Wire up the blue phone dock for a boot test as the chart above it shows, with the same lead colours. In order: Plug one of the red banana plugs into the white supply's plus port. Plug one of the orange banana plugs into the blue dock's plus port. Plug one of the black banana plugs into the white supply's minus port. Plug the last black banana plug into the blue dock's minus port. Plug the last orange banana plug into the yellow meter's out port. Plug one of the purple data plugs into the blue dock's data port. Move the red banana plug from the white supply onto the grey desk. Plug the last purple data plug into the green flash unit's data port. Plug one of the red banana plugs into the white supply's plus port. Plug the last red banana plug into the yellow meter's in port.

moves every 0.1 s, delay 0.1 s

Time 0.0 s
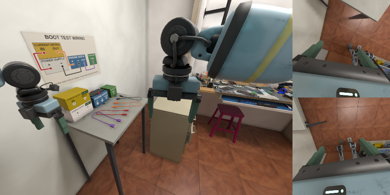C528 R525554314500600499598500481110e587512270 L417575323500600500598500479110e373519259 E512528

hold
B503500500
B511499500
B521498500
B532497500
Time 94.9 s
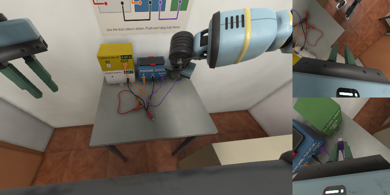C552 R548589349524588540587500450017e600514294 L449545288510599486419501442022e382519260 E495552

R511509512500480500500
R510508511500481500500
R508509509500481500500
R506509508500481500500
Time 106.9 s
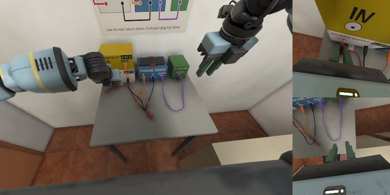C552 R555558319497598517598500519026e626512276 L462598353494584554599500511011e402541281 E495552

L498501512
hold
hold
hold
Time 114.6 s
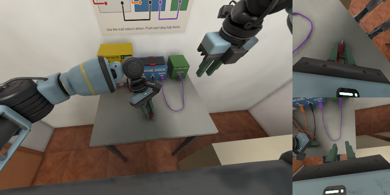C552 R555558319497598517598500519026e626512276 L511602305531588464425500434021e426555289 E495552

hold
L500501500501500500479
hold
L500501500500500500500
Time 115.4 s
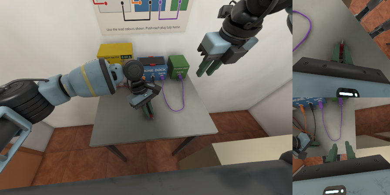C552 R555558319497598517598500519026e626512276 L511604305531588465425500434011e426556289 E495552

L485478494500495500500e480485497
L484477492500490500500
L487483491500485501500
L490485491500482501500
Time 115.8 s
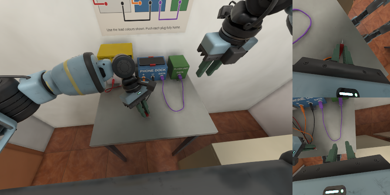C552 R555558319497598517598500519026e626512276 L506596302535589469433500426011e419552287 E495552

L490485491500481500500
L489486490500481500500
L489486490500481500500
L489487490500481501500e479488490
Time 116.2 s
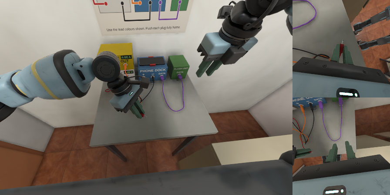C552 R555558319497598517598500519026e626512276 L501590298541589480456500410011e408549283 E495552

L488487491500481501500e479488489
L488488492500482501500e480488489
L488488494500482500500
L487489496499481501500
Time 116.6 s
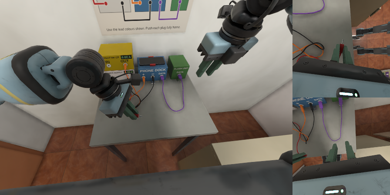C552 R555558319497598517598500519026e626512276 L496584294544589493483500402011e399544279 E495552

L487488498500481501500
L487489500500482501500
L487490504500481500500
L487491507500481500500
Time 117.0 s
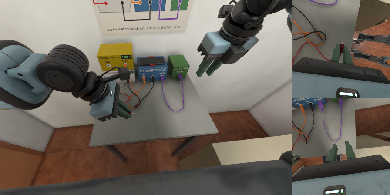C552 R555558319497598517598500519026e626512276 L490580294543590505511500401011e393540274 E495552

L486491509500482501500
L486491513500481501500e492489493
L486492516499481501500
L485493519500481501500
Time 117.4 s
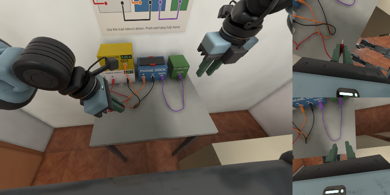C552 R555558319497598517598500519026e626512276 L484576299540590517539500408011e389536271 E495552

L485494521500482501500
L486494524500481501500
L486495527500481501500
L486496529500481500500
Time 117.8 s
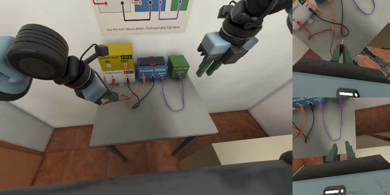C552 R555558319497598517598500519026e626512276 L478573308532591527563500422011e388534270 E495552

L486496530500481500500e504495503
L487497531500482501500e506494505
L487497531500482501500e506494505
L487499531500481501500
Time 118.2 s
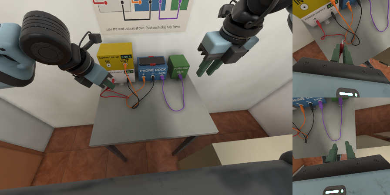C552 R555557319497598517598500519026e626512276 L472571321523591534582500443011e389531271 E495552

L488500532500481500500
L489501530500481500500
L489501528500481500500
L490501527500482501500
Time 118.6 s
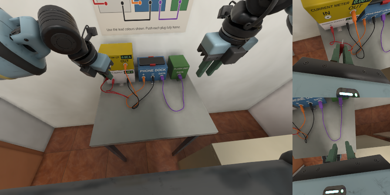C552 R555558319497599517598500519026e626512276 L467572335513591538595500469011e394531274 E495552

L491503524499482501500
L493504521500481500500e514495509
L493505517500482500500
L495504513500485500500
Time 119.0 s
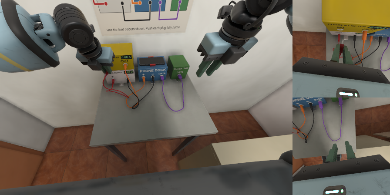C552 R555558319497598517598500519026e626512276 L463574345501592539600500496011e399530279 E495552

L497506510500489500500
L498504506500494500500
L499503503500498500500
hold
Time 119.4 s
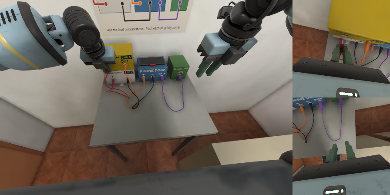C552 R555558319497599517598500519026e626512276 L462576348496592539599500510011e403531281 E495552

hold
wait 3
L500500503498500500500
L500500506497500500500
L500500507
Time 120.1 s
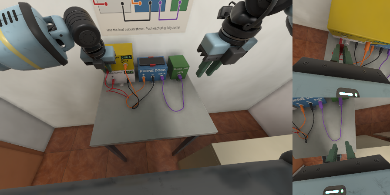C552 R555558319497598517598500519026e626512276 L462576349496592538599500510011e404531281 E495552

L500500506499500500500
L499500507
L499500509
L499500511501500500500
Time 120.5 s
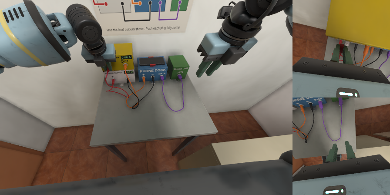C552 R555558319497598517598500519026e626512276 L462576352496593535599500510011e406531283 E495552

L499500513502500500500
L499501512
L499501511503500500500
hold
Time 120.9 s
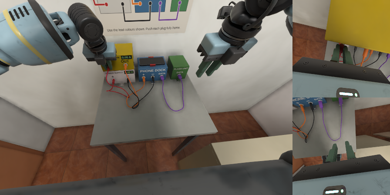C552 R555558319497598517598500519026e626512277 L462576354496594534599501510011e408531284 E495552

hold
hold
L499501512
L499501514504500500500
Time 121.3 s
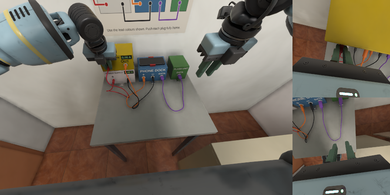C552 R555558319497598517598500519026e626512277 L461576355496594535599501510011e408531284 E495552

L499501513
hold
hold
L499501508503500499500
L500500505502500499500
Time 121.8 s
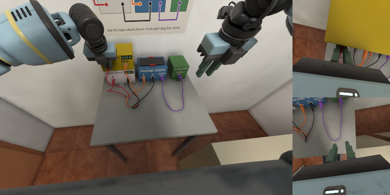C552 R555558319497598517598500519026e626512277 L461576355495594535599501510011e408532285 E495552

L500500502
L500500501501500500500
hold
L501500501500500500510
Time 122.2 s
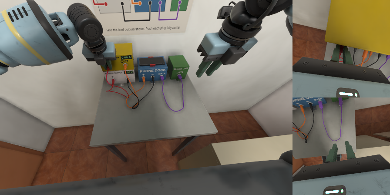C552 R555558319497598517598500519026e626512276 L461576354496593536599501510011e407532283 E495552

hold
hold
L500500500
hold
hold
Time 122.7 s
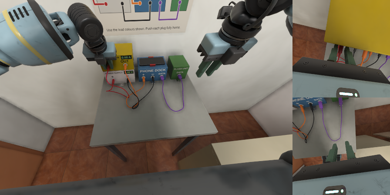C552 R555558319497598517598500519026e626512276 L462576355496593536599501510021e407532283 E495552

R500500500500500500540 L501487493
R500500500500500500540 L502474484e493485495
R500500499500500500540e500501500 L505470472e489481491
R500500500500500500533e500503501 L508475461501500500540e487484490
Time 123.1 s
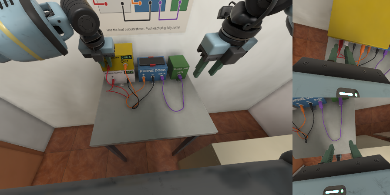C552 R555558319497598517598500519054e626512276 L462569350496593536599500510021e406529282 E495552

L510483455501500500540e486488489
L510489453500500500540
L509493455499500500535
L508494462
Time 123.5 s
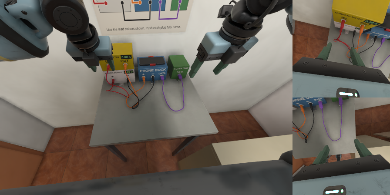C552 R555558319497599517598500519080e626512276 L466561330496593537599501510066e401522278 E495552

L506495474
L503496485
L502498492500500500500
L501499496
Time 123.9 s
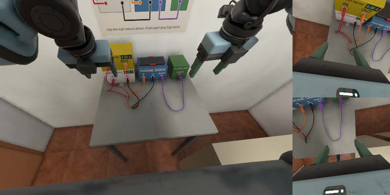C552 R555558319497598517598500519080e626512276 L468559320496593537599501510079e399521276 E495552

hold
hold
hold
hold
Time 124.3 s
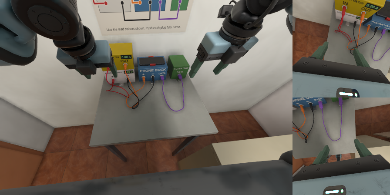C552 R555558319497599517598500519080e626512276 L468559320496593537599501510079e399521276 E495552

hold
hold
hold
hold
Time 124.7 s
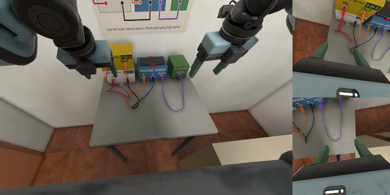C552 R555558319497599517598500519080e626512276 L468559320496593537599501510079e399521276 E495552

done
